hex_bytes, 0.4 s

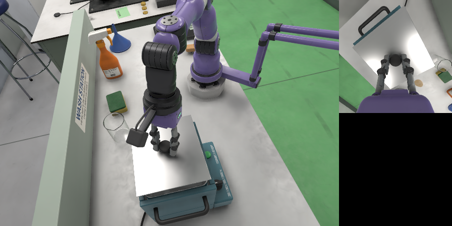R -58 402 213, -9 97 -24, -94 0 35, 26. Camera 1454, -10 79 60, 99 12 0

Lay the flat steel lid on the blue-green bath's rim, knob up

7FC7A38DB800800800FF2
